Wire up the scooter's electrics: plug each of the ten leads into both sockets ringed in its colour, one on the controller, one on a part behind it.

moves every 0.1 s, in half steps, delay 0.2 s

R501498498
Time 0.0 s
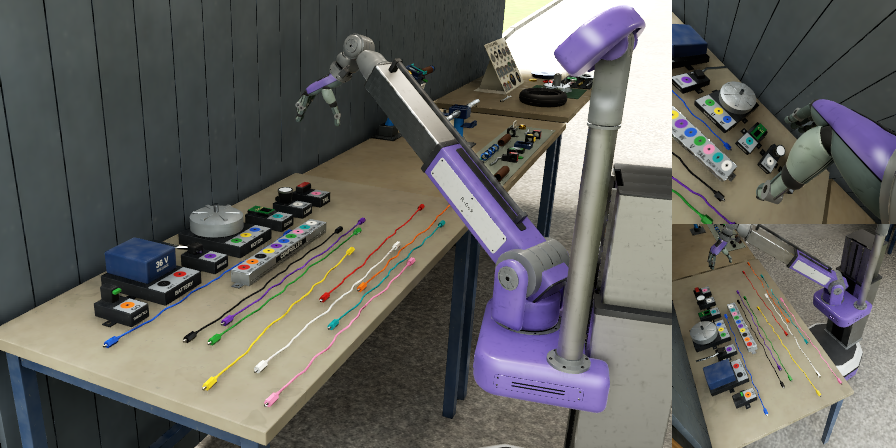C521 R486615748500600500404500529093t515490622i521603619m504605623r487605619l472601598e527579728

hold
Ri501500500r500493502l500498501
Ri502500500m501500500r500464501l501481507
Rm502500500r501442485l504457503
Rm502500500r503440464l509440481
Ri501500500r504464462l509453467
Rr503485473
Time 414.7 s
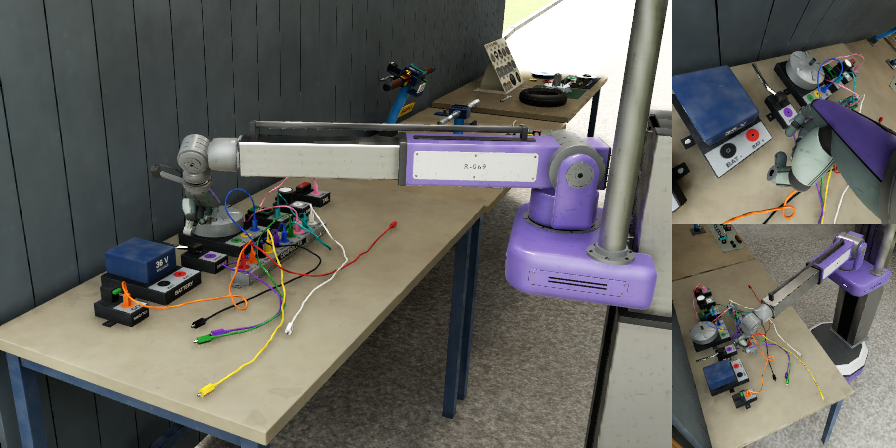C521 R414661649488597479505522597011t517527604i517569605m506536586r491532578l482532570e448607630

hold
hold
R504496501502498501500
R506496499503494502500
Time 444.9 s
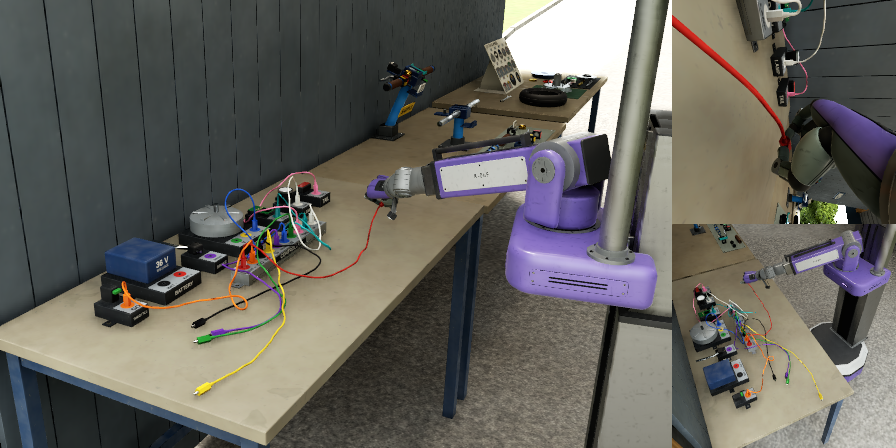C521 R534680757528569567415485551000t517536604i519560603m507533570r492529564l483530557e561640693

R430454459480524533500t501512492i501490496
R424452454480524535500t502514490i502488494
R417452447479526537500t502516489i503486493
R414452441479526537500t502518487i503485491
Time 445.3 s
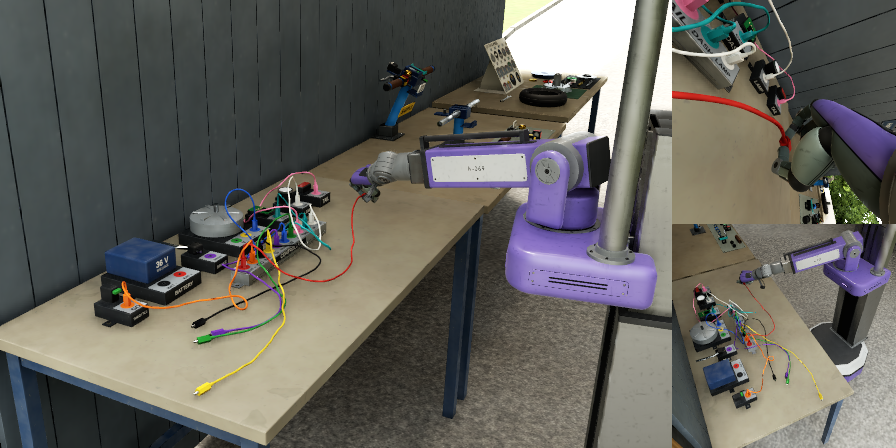C521 R520671748521583552430476567000t517536604i519560604m507533570r492529564l483530557e551630690

R411454439479524537500t503520485i504483489
R409454438478524536500t503521484i504483489
R409456435476526537500
R410460433478526539500
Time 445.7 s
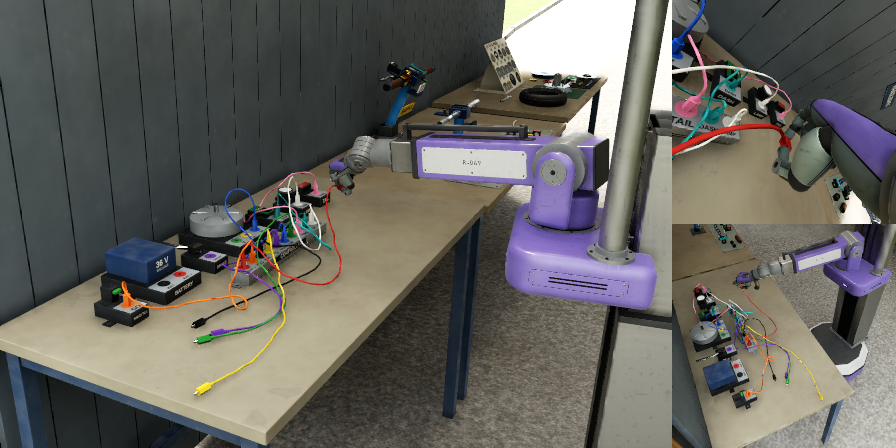C521 R501662735506593536451472582000t517536604i519559603m507533570r492529564l483530557e537620682

R413464433479526537500
R414468431478526536500
R417472431478524536500
R421476432478524536500
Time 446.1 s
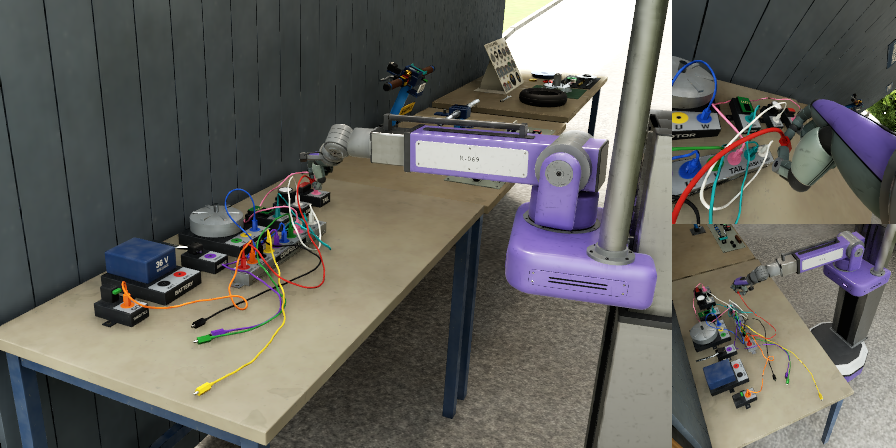C521 R482654720486597520475477594000t517536604i519559603m507533570r492529564l483530557e523612674

R421480429478526539500
R424486429479524537500
R425492427479524534500
R428496427480522533500
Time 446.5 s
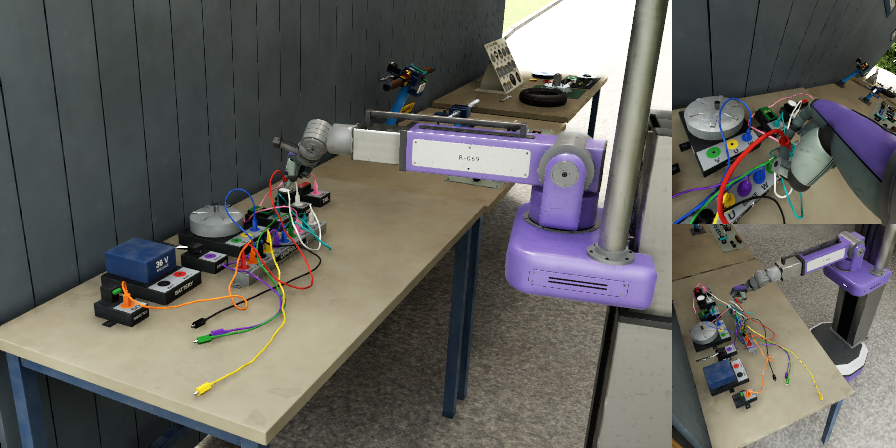C521 R464650704464593510498489599000t517536604i519559604m507533570r492529564l483530557e511608664

R428500427482520529500
R430506426485516526500t503521483i504483490
R430510426487512520500
R431512429491510515500
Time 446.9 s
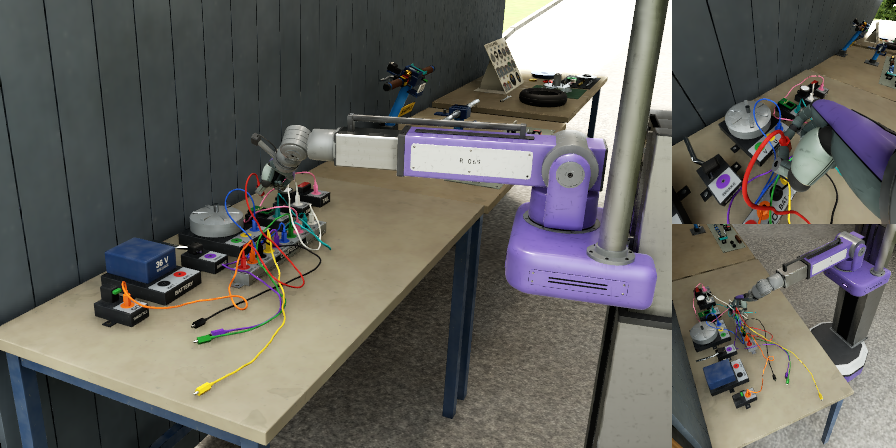C521 R448649688445584505514504599000t517536604i519560604m507533570r492529564l483530557e500608653

R431516429493508512500t502519484i503484491
R431520432494504508500t501515487i502489494m500499499r500500498l501501499
R430522434496502505500t500511491i501493498
R431522442t501511490i501492497
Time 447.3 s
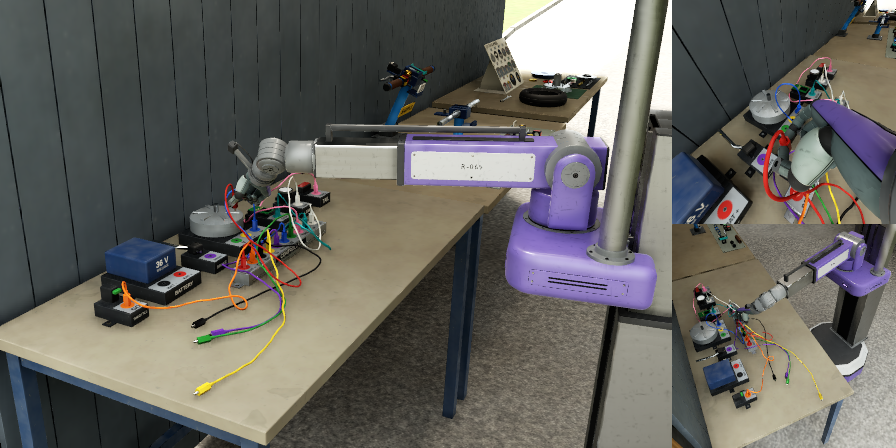C521 R433652672437578504521512597000t517537604i519560604m507533570r492529564l483530557e488611641

R430524446t501510491l500500501
R436526458t503510494i503488493m500501500
R442528468
R447528477r499500500l501500501
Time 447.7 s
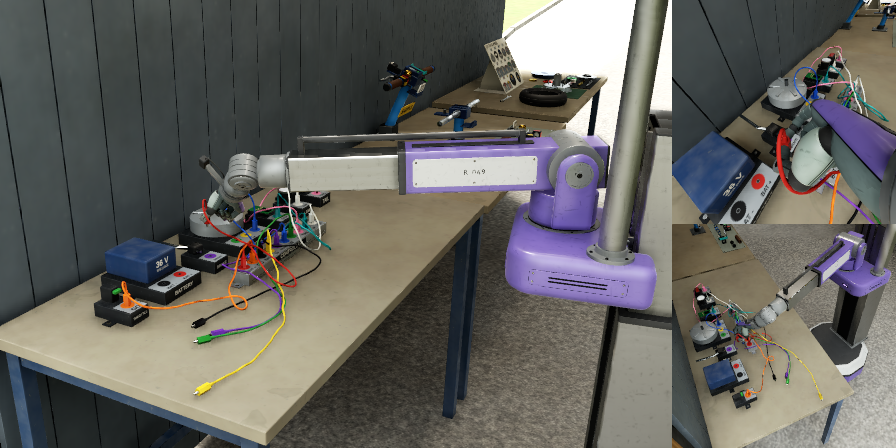C521 R418658660436577504521513597000t516537604i518561605m507532569r493529563l483531556e474615630

R454526485
R464526495
R470526500
R478524503
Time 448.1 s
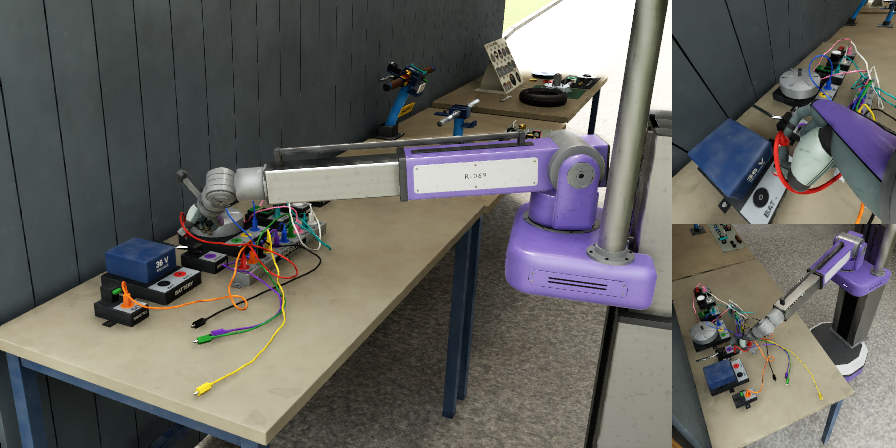C521 R407664655436577504521513597000t517536604i522559604m507533570r492529563l483531556e462621625

R485522503
R492522504
R496522502
R502530501
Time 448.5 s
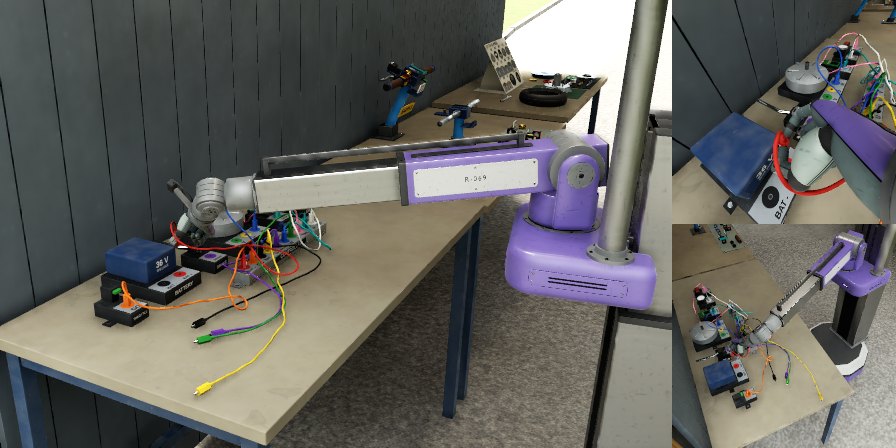C521 R402670655436577503521513597000t517536604i522559604m507533570r492529563l483531556e456626625

R506538499
R506542499
R506542499
R504530501
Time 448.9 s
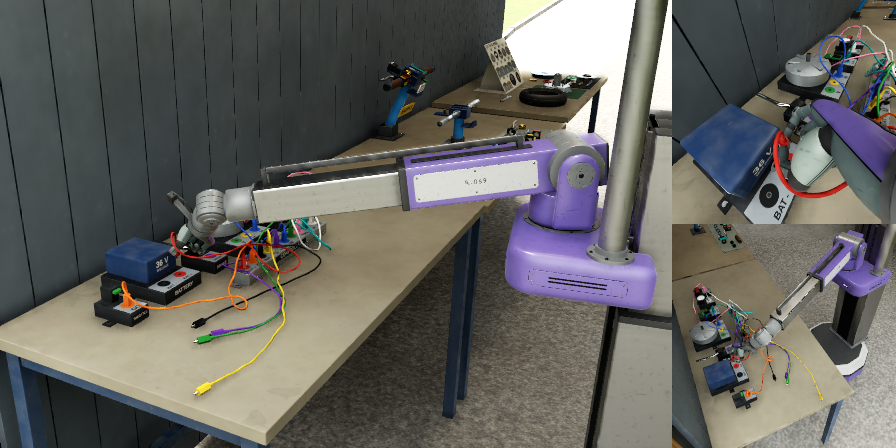C521 R402677655436577503521513597000t517536604i522559604m507533570r492529563l483531556e456632625

R504518501
hold
R502500501
hold
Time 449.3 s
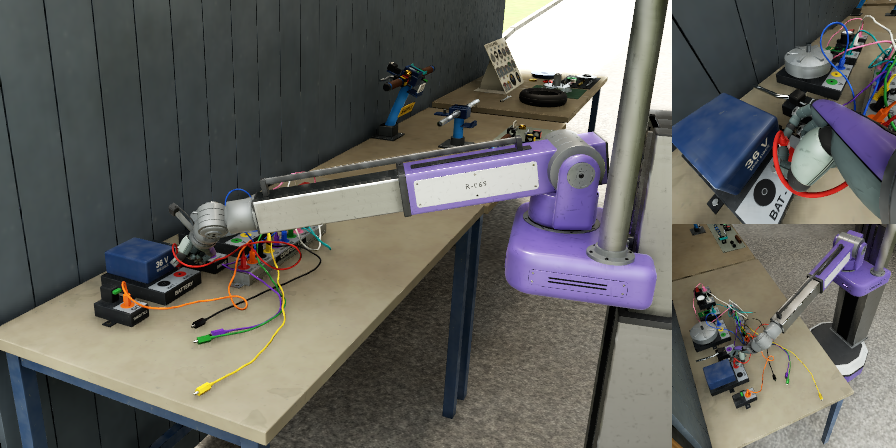C521 R402684655436577503521513597000t517536604i522559604m507533570r492529563l483531556e456638625

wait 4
R504496501
hold
R503496502
hold
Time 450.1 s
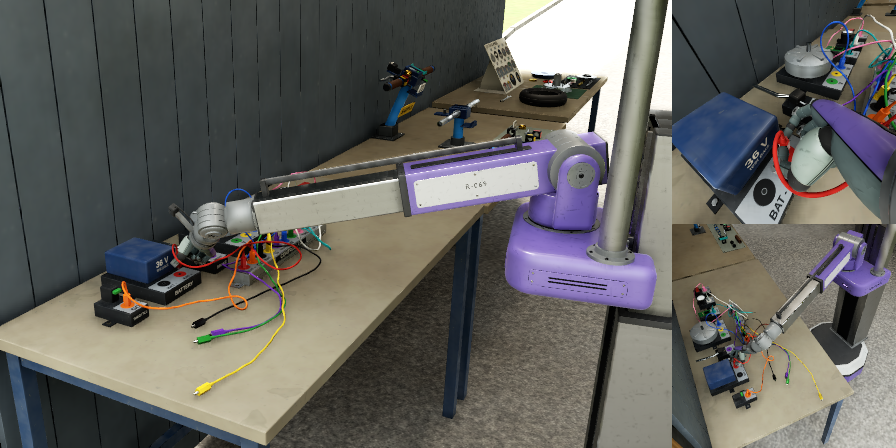C521 R402684655436577503521513597000t517536604i522559604m507533570r492529563l483531556e456639625

hold
R504498501494500501500
R506500499488500499500
R506504499486500499500
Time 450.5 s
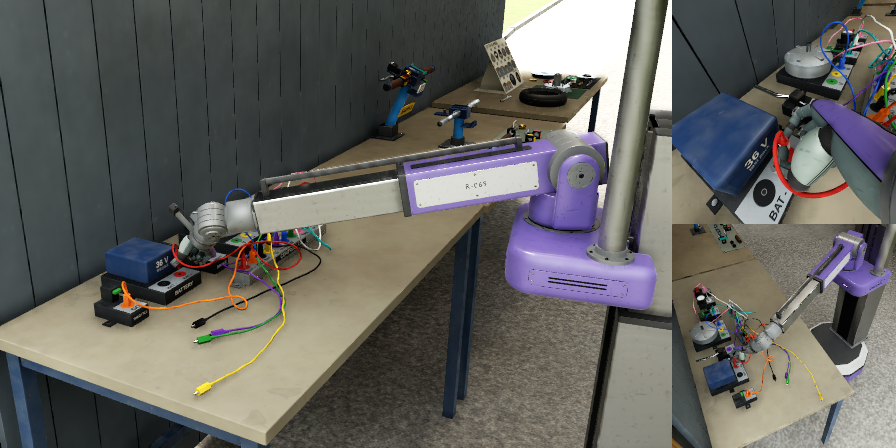C521 R402684655436577503521513597000t517536604i522559604m507533570r492529563l483531556e456639625

R504508501487500500500
R504510501493500500500
R504510501
R503506500
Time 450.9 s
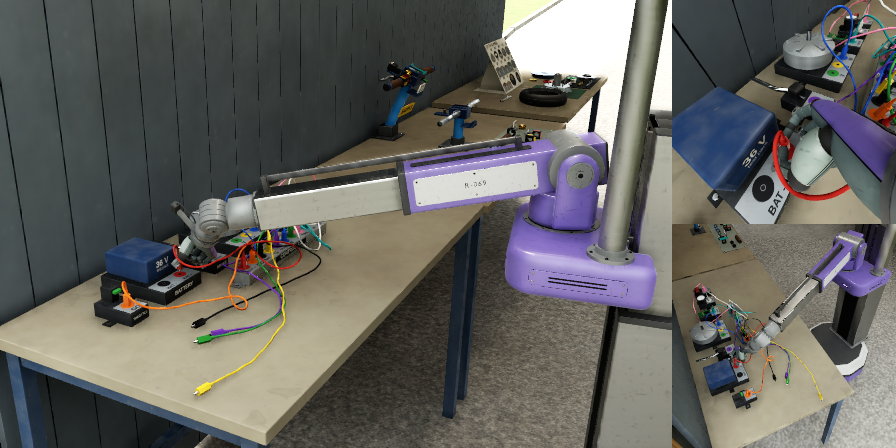C521 R403685654437577496521522595000t517536604i522559604m507533570r492529563l483531556e456638627

R501502498
R503502500
R505502504
R504502505t501513492i499489493
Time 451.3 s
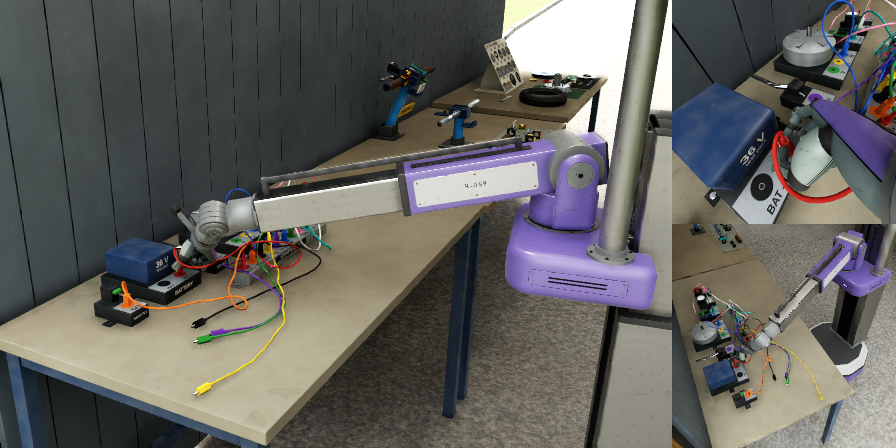C521 R403687654437578496521522595000t517536604i522559604m507533570r492529563l483531556e456639627

R501504506t502516491i500487492
R498504503t502518489i502485490
R498504499t502520487i504484489
R498504499t502522486i504482488
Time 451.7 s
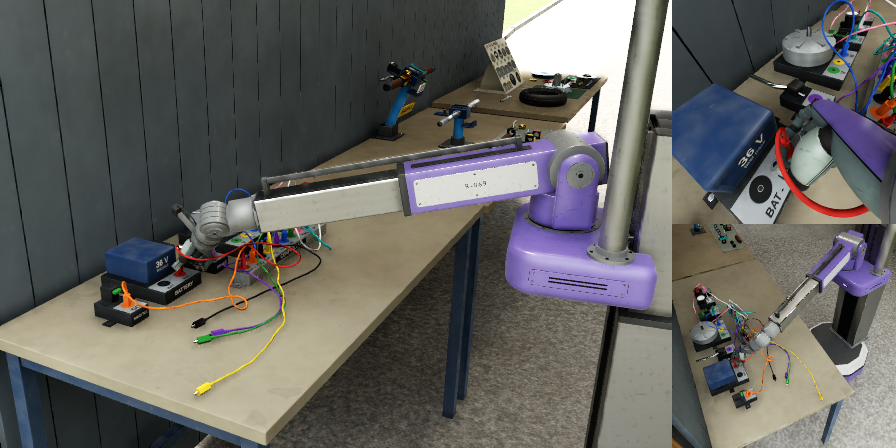C521 R403687655437578496521522595000t518535604i519559603m507533570r492529563l483531556e456639628

Rt502522484i504482487
hold
hold
R501508498t503527479i505478482
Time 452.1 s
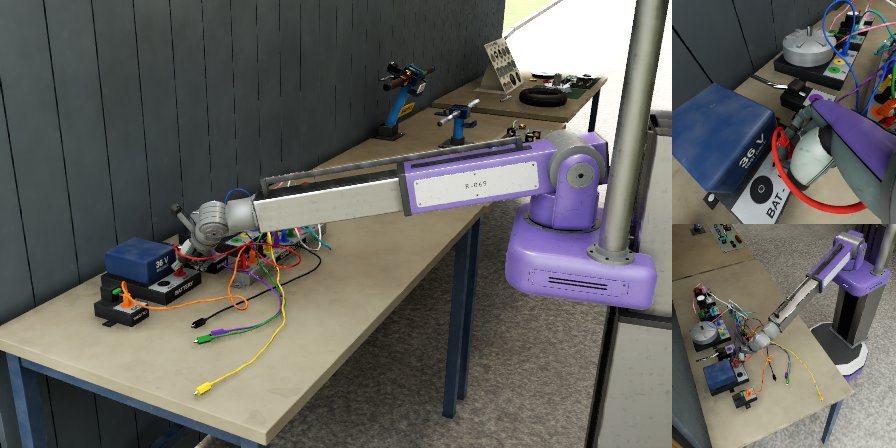C521 R403687655437578496521522595000t518535604i519558603m507533570r492529563l483531556e456639628

R501514498t503528477i505477480
R501518498t503529477
R500520497
R497522498
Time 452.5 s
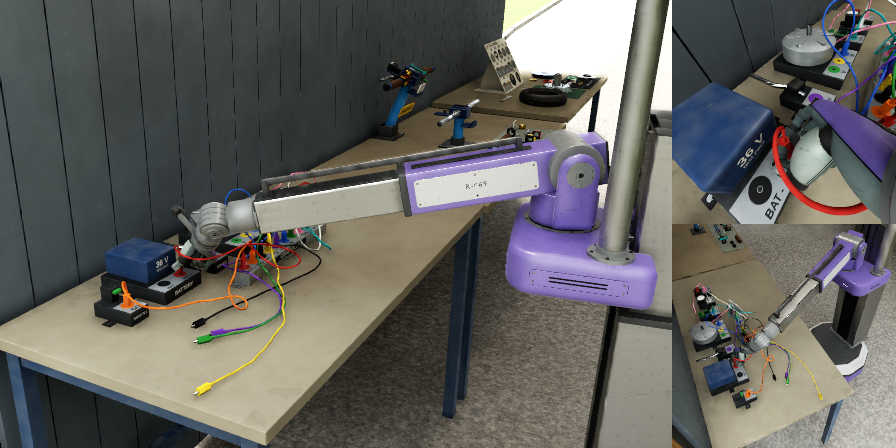C521 R403688655437578496521522595000t520536604i520558602m507533570r492529563l483531556e456640628

R497526498
hold
hold
hold
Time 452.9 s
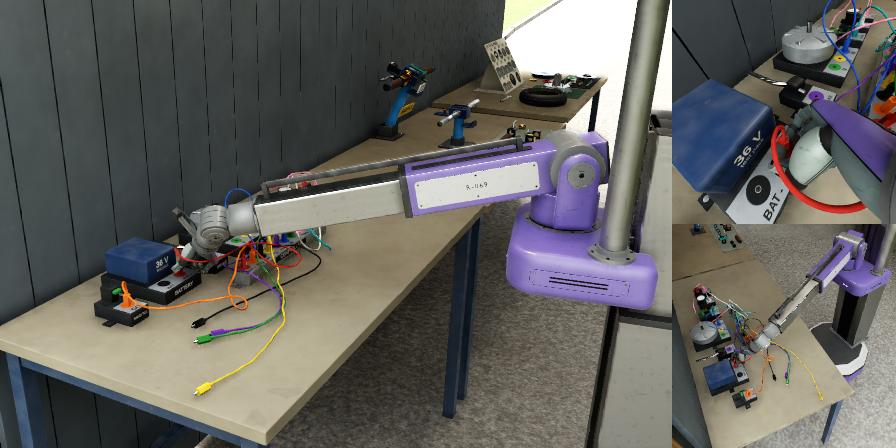C521 R403690655437577496521521595000t522536604i520557601m507533570r492529563l483531556e456642628

R498510499
R500502500
R500496500
R502490501
hold
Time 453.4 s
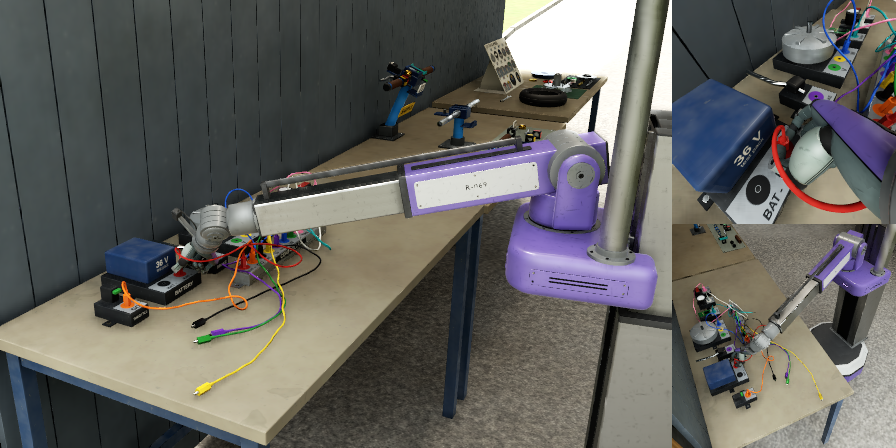C521 R403690655437578496521522595000t522536605i520558601m507533570r492529563l483531556e456642628

R502492501t501527477i505478482
hold
Rt502528475i506476479
Rt501523483i504481486
R503500502t500509495i501493496l500500501
R502506501t500499500i500501500l500500499
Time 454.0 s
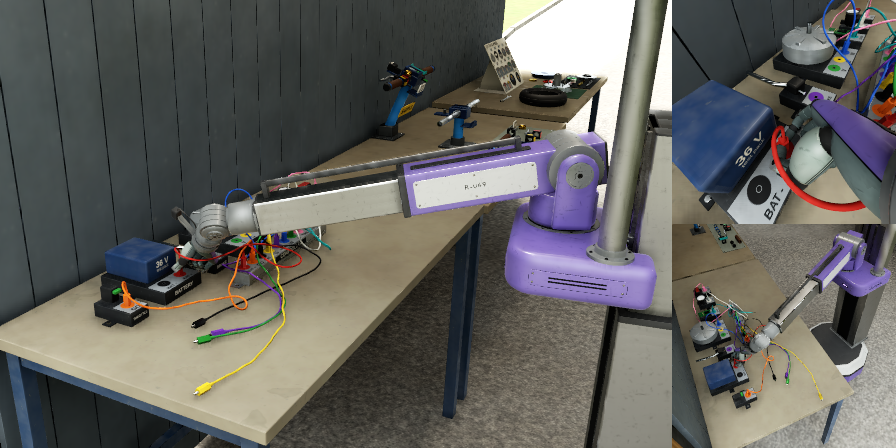C521 R403689655437578496521522595000t521536605i519558603m507533570r492529563l483531556e456641628

Rl501500500
R503504500t500500499l501500500
R507498500t500499499i500501500
R511490499498500499500t500497500i500503501
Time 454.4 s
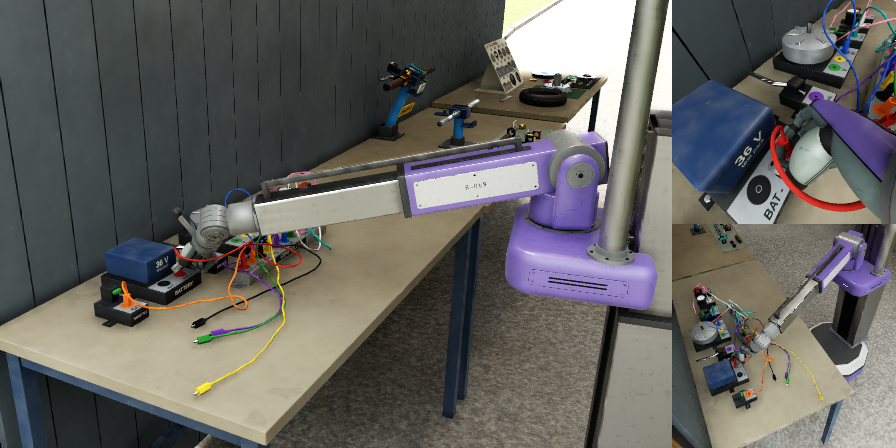C521 R403689655437578496521522595000t521534606i519559602m507533570r492529563l482531556e456641628

R520476497496498492500t498493499i499507502m500500504r500500503l500500502
R526464495495496484500t496491499i498509502m500501511r500499506l500500508
R532456494494494472500t497495500i498506502m499501511r500501509l501499509
R532454494492492464500t498499499i499502501m499503510l500501507
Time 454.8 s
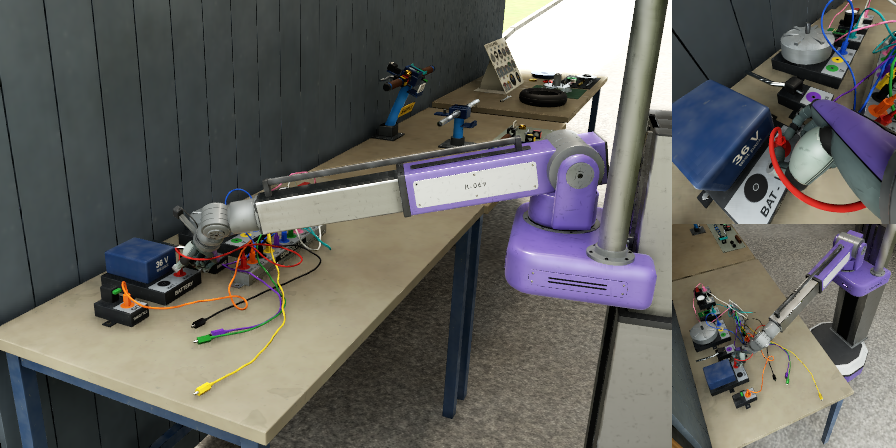C521 R405688654439579495521522595002t521531606i519563604m507533570r492529564l482531556e457639628

R529456495489490461500m499503507r500501504l500501503
R526458495489492461500r500501503l500501502
R525464497494494475500m500501503r499501503l500501502
R522470497497498490500r499502504l500501505
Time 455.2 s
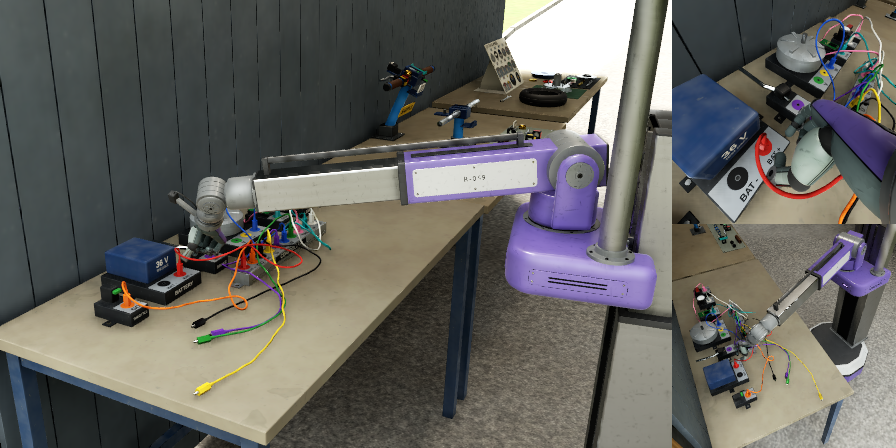C521 R412679653459590488521522595011t518526604i517569605m506535584r492530573l482531565e455626630

R514482498
R506490499
hold
hold
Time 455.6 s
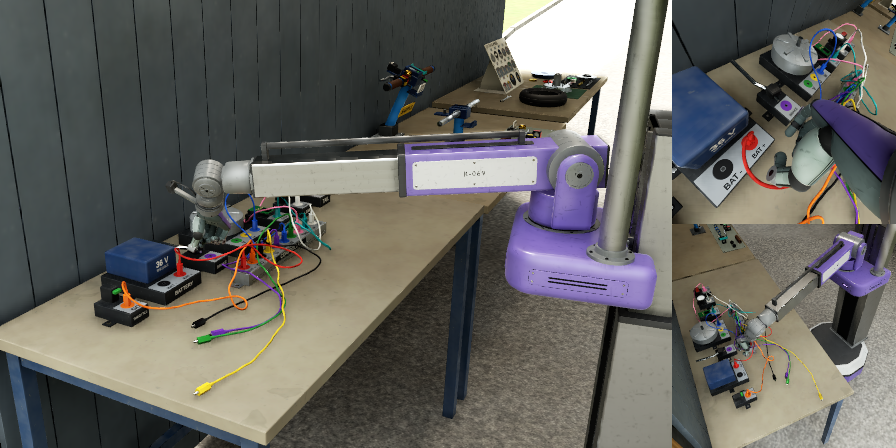C521 R416674652469594485522522595011t517526604i517569605m506536586r491532578l482532569e454619631

R503496500498498499500
R502494497500494497500
R503490492498490496500
R504486488496486495500
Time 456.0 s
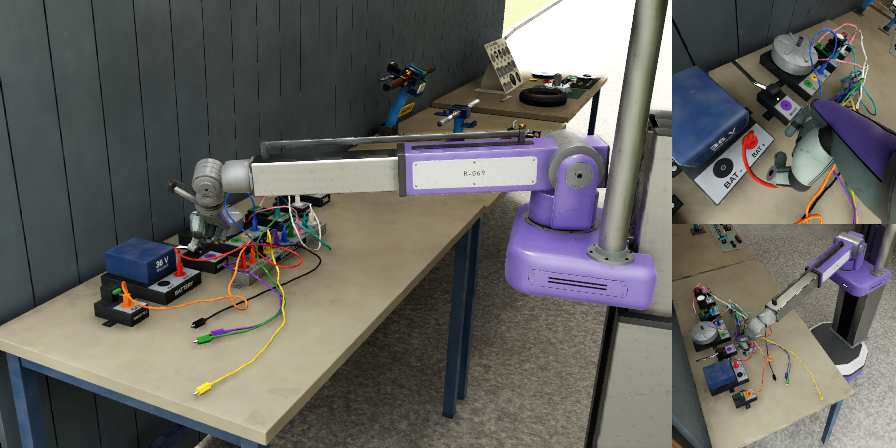C521 R416673652470594484521523595011t517526604i517569605m506536586r491532579l482532570e454619631

R506482482495482491500
R507482478493478490500
R508478473491470488500
R509474469493464487500
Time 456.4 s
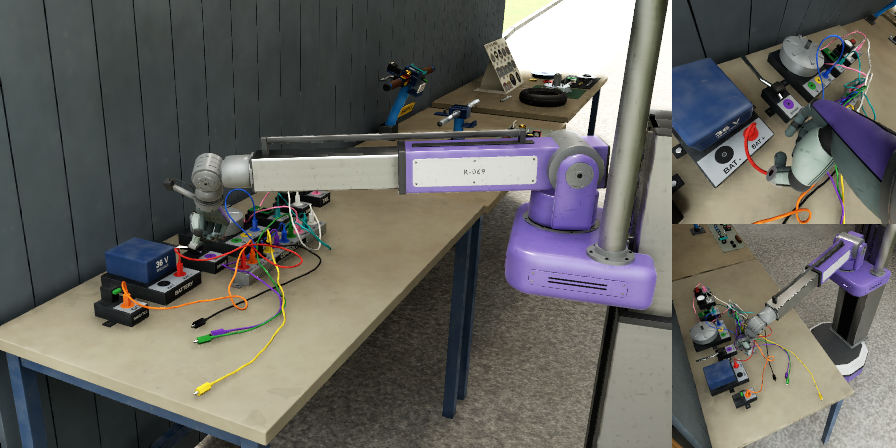C521 R417671648478595479511524596011t517526604i517569605m506536586r491532579l482532570e454616630

R508470463493456487500
R510470457490450487500
R511470453487440490500
R511468450486432492500
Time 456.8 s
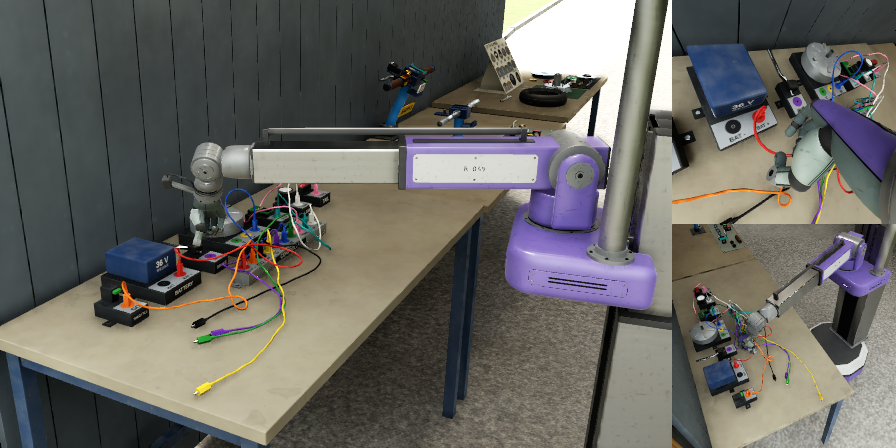C521 R419666641494595470487529595011t517526604i517569605m506536586r491532579l482532570e455610629

R511468446485424493500
R512470441485418496500
R512470439486414499500
R512472439487414500500
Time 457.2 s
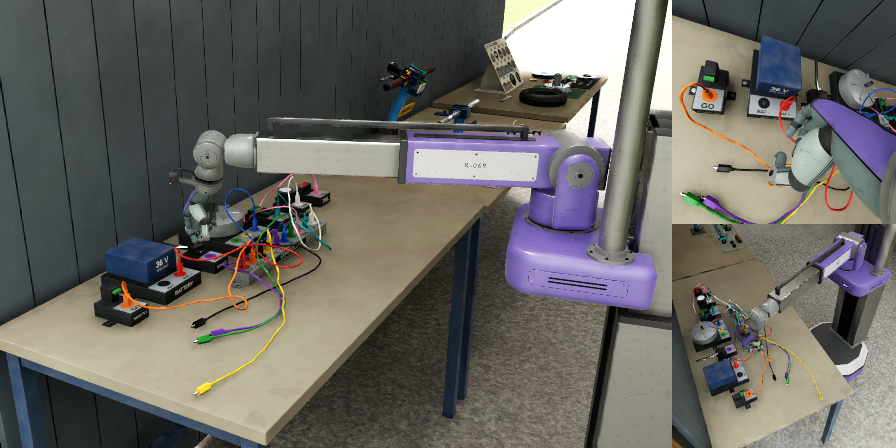C521 R422660629517592464446539574011t517526604i517569605m506536586r491532579l482532570e457604628

R512476439488414503500
R512478439490416507500
R510480437490416510500
R512482436490416513500
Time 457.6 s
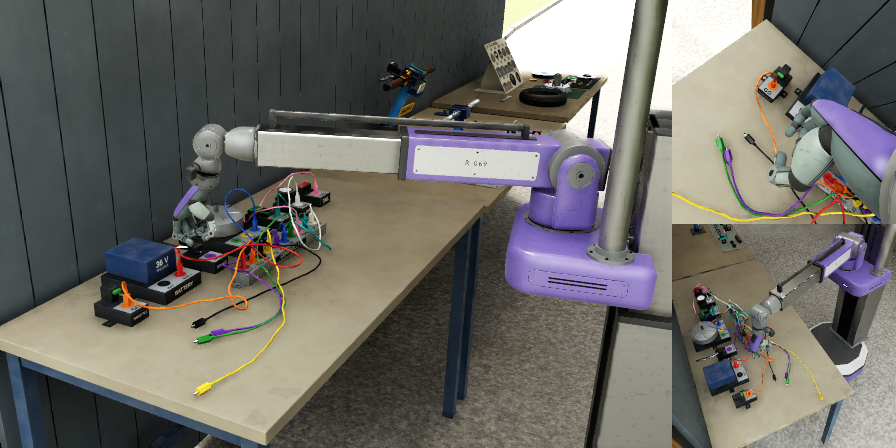C521 R425655617537589474413543525011t517526604i517569605m506536586r491532579l482532570e457600626

R512486436491416515500
R513490437490416520500
R513496437489418521500
R513500437489420524500
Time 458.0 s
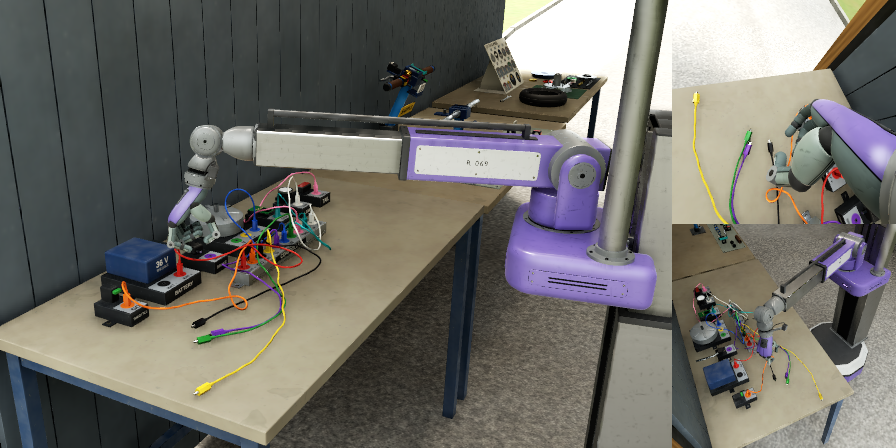C521 R427652604538592492412534467011t517526604i517569605m506536586r491532579l482532570e457598621

R513504434488420529500
R513508434487422530500
R514514435486424532500
R514518435485426536500
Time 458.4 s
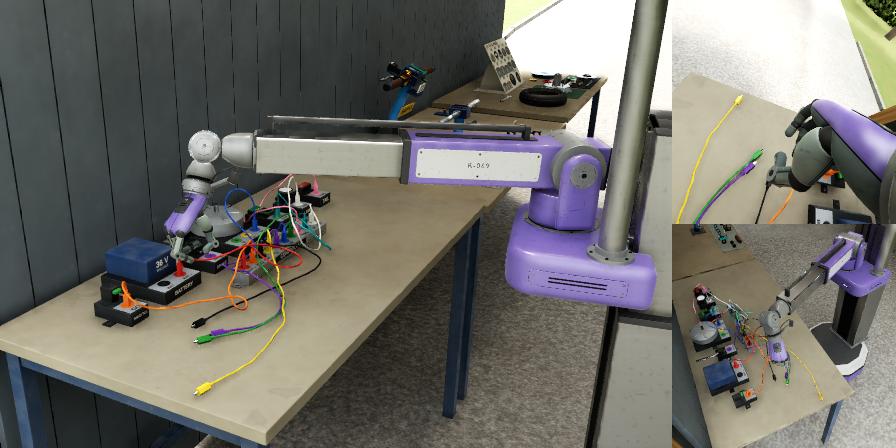C521 R429653590522598503441516421011t517526604i517569605m506536586r491532579l482532570e457600615

R514520435482428539500
R514524435481430541500
R515528438480434540500
R515528438474436540500
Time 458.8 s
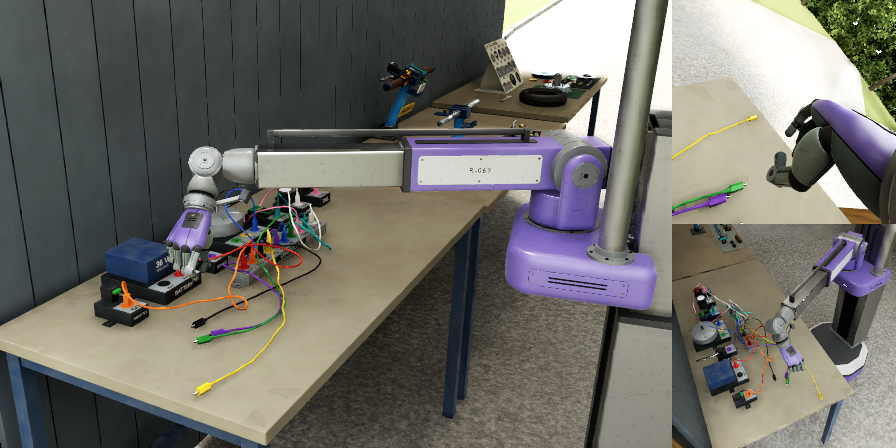C521 R431657576495600496488496401011t517526604i517569605m506536586r491532579l482532570e458606609

R515530438473438542500
R514532443474444540500
R514534445478452539500
R513532450479460537500
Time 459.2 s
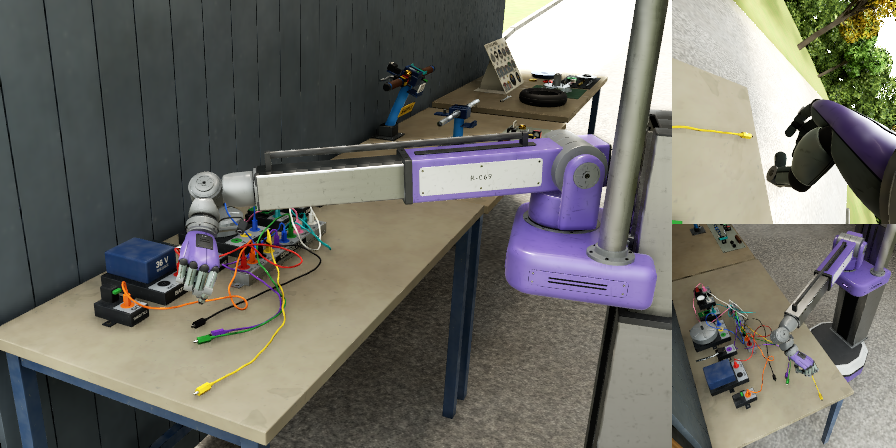C521 R433663562473592471536482409011t517526604i517569605m506536586r491532579l482532570e458617604

R513532457482466537500
R511530463483472535500
R508530466486478532500
R508526470486484527500
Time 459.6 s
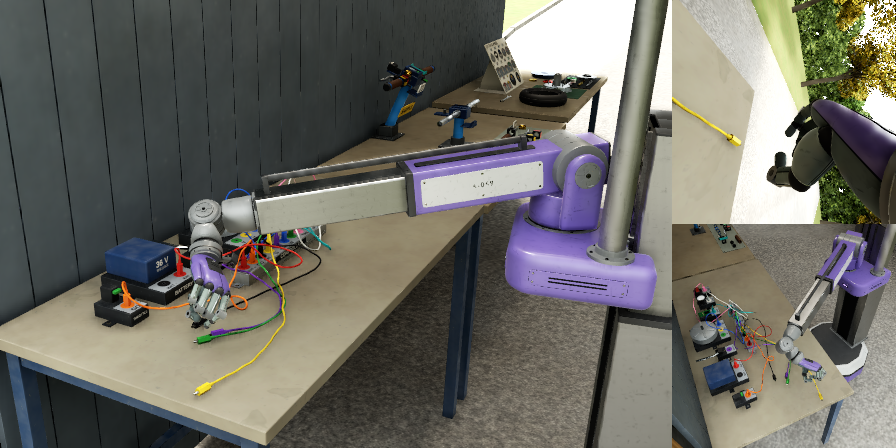C521 R435670551462577449565483426011t517526604i517569605m506536586r491532579l482532570e458628599

R508524476487488523500
R507520480490492520500
R505518486493494515500
R505518491494496511500
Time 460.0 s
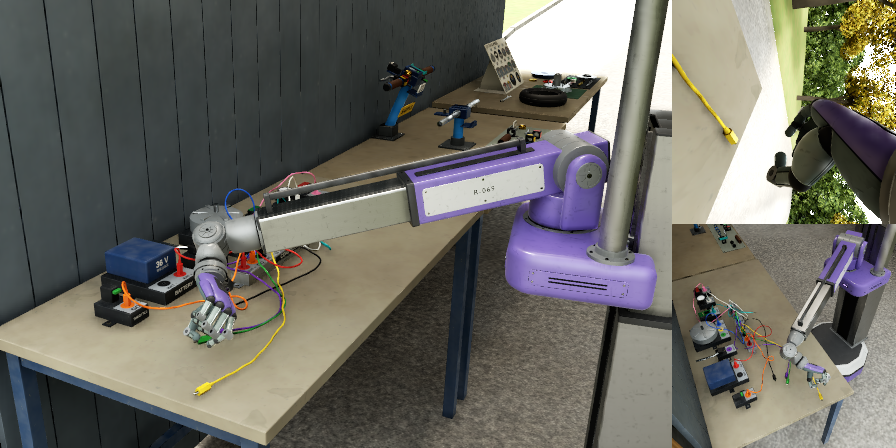C521 R436675544455564438575490435011t517526604i517569605m506536586r491532579l482532570e460637596

R504520498
R503522500499498502500
R502516501
R502510501
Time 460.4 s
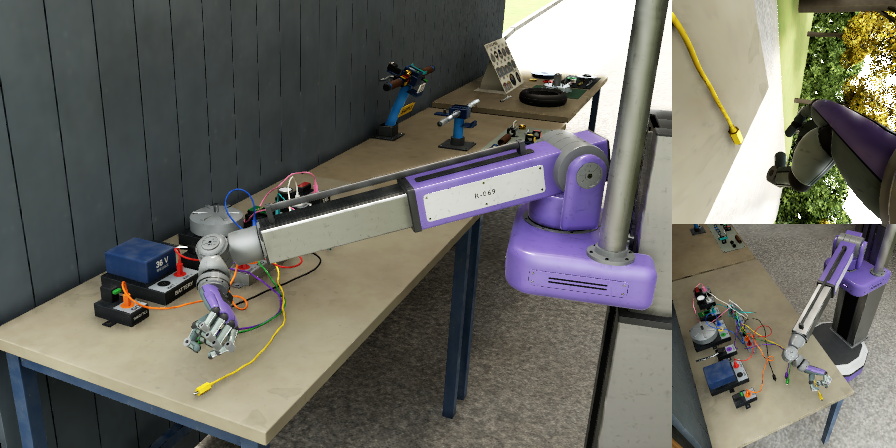C521 R437680542453559434577492437011t517526604i517569605m506536586r491532579l482532570e462643595

hold
hold
hold
R503508500t500504500i500497500
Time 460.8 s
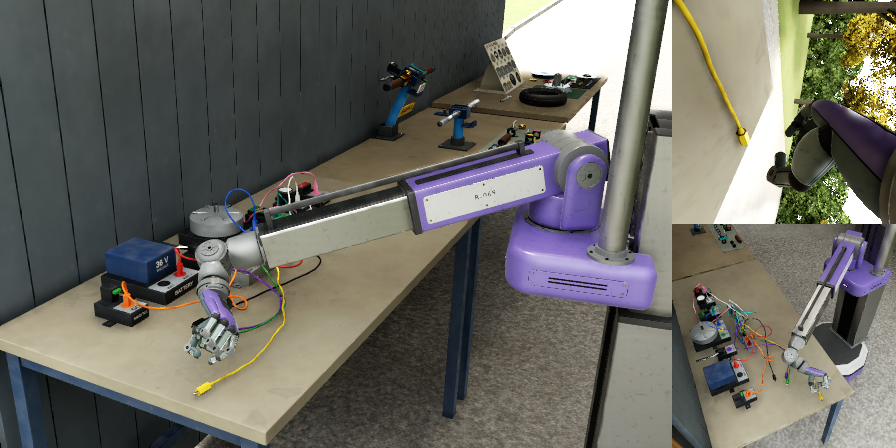C521 R436682542453559434578492438011t517526604i517569605m506536586r491532579l482532570e461646595

R503520500502502501500t500503499i500497499r500499499
R500530500t501510496i502490495m500499497r500499496l501500498
R500536500t500501500i500499500m500501501r500500499l500500501
R501542498499502502500t500503500i500496499m500501500r500500499l500500501
R501542498t499497502i499503502m500501502r500500501l500501502
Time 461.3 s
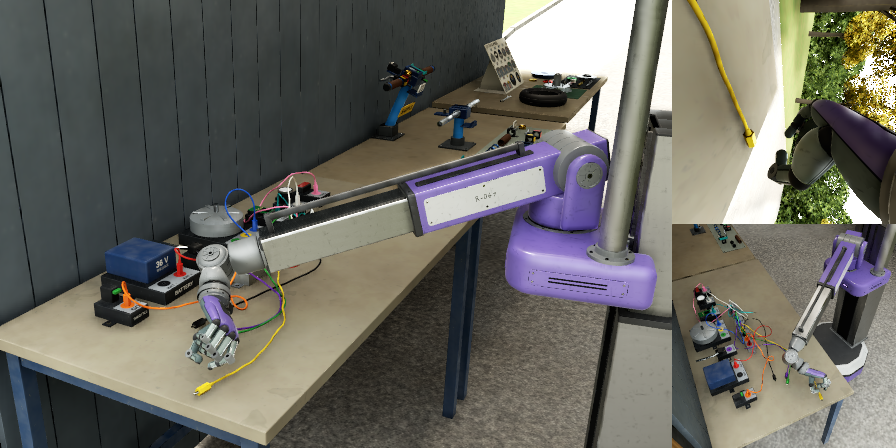C521 R436686542452559435577493437004t518531603i518564604m506535586r491531578l482532569e461649595

R502540501500502500500t500498501
R502536501
R502524501
R502514501i500501500
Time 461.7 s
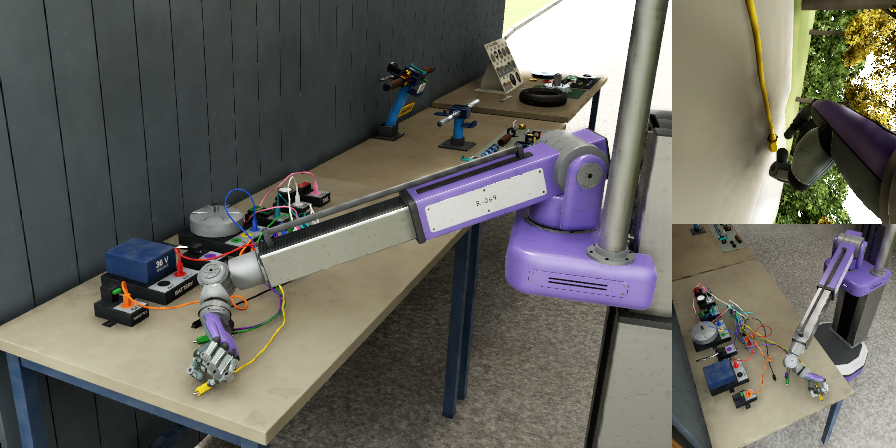C521 R436695542451558435577493436004t517531604i518564605m506536587r491531578l482532570e461657595

R503506502
hold
Rt503499501
hold
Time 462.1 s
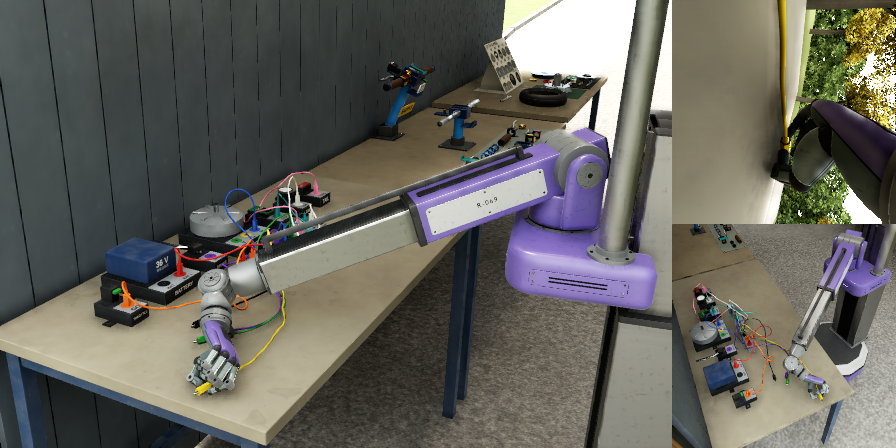C521 R436699542451558435576493436005t515531603i518565605m506536587r491531579l482533570e461660595

Rt503501501i500499500
Rt503504501i501496500
hold
Ri500495499
Rt502503500i501495499
Rt502501500i500500499
Rt502500499i500497498m500500499r500500499
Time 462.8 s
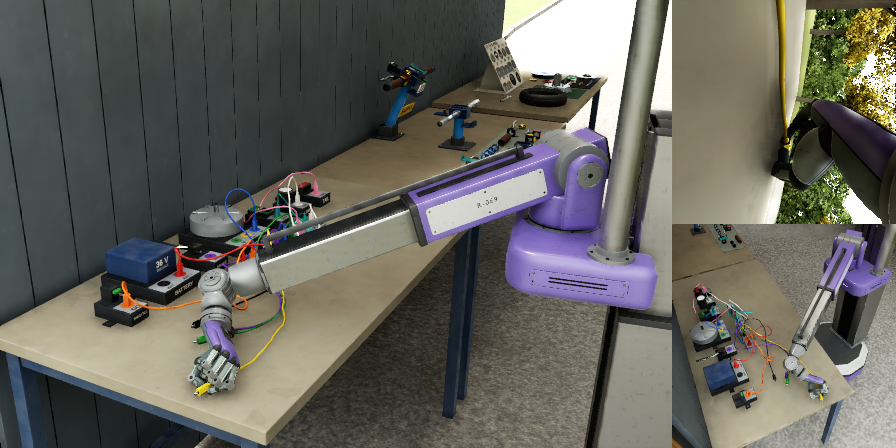C521 R436699542451559435577493436001t516533604i518563605m506536587r491531579l482533570e461660595

Rt502503498i501494497m500498496r500499496l501499497
Rt503505498i502492497
R502500501i501493497m500498496r500499496l502499496
Rt502506498i501492497m500498496r500499496l502500496
Rm500498496r500499496l502500496
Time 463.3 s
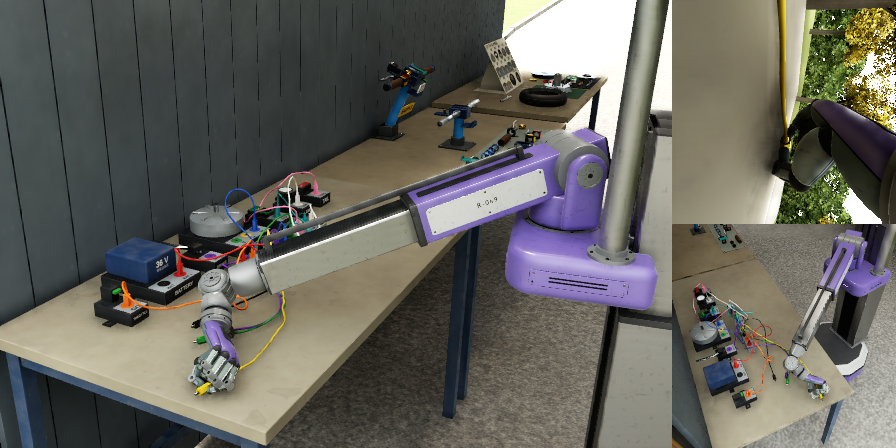C521 R436699542451559435577493436000t516534603i519561604m506535584r491531576l482532568e461660594

R502498501m500499496r500499496l501499496
R502488501t502506497m500499496r500499496l500499496
R500478503m500499496r500499496l500499496
R500470503t501505497i501494497m500499496r500499496
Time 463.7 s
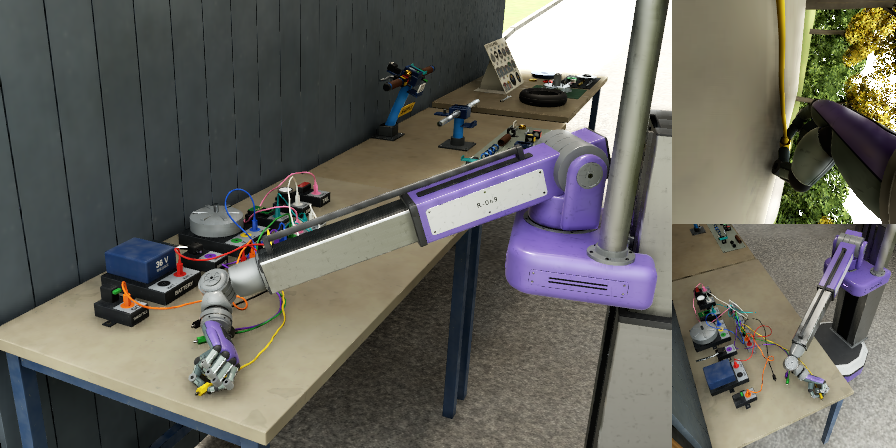C521 R436699542451559435576493436000t516535603i518561604m507533579r491530572l484531562e462660595

R503470502t501503498i501496498m500499496r500499496l500501498
R502478501t500502498i501497499m500500498r500500497l500501500
R502490501m500501499r500501498l500501502
Rm500501501
